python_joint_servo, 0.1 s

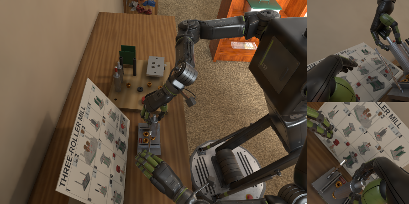R joints 80 13 -84 89 46 -79 70, 545 42 150, 0 0 -100, 99 15 0, 23, tips 15 28 124, 24 67 126, 5 65 125, -10 43 56, -22 42 51. L joints 27 39 -26 72 138 -46 -90, 581 207 106, 44 -67 -60, -42 43 -80, 96, tips 15 12 123, 21 -106 124, 4 -106 125, -13 -107 122, -28 -104 102. Torso joints 447. Base. Camera 668 555 839, -14 -65 -74, -99 16 5
right.servo_j([1.399, 0.222, -1.472, 1.558, 0.801, -1.379, 1.217])
right.gripper.move(0.023)
right.move_thumb(0.015, 0.028, 0.124)
right.move_index(0.024, 0.067, 0.126)
right.move_middle(0.005, 0.065, 0.125)
right.move_ring(-0.010, 0.043, 0.056)
right.move_little(-0.022, 0.042, 0.051)
left.servo_j([0.472, 0.688, -0.449, 1.262, 2.416, -0.800, -1.563])
left.gripper.move(0.096)
left.move_thumb(0.015, 0.012, 0.123)
left.move_index(0.021, -0.106, 0.124)
left.move_middle(0.004, -0.106, 0.125)
left.move_ring(-0.013, -0.107, 0.122)
left.move_little(-0.028, -0.104, 0.102)
torso.move(0.447)
base.move(0.000, 0.000, 0.000)

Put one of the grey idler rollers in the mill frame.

right.servo_j([1.391, 0.226, -1.475, 1.564, 0.786, -1.372, 1.225])
right.gripper.move(0.008)
right.move_thumb(0.018, 0.055, 0.115)
right.move_index(0.022, 0.051, 0.120)
right.move_middle(0.005, 0.053, 0.120)
right.move_little(-0.022, 0.041, 0.051)
left.servo_j([0.471, 0.688, -0.449, 1.263, 2.416, -0.800, -1.563])
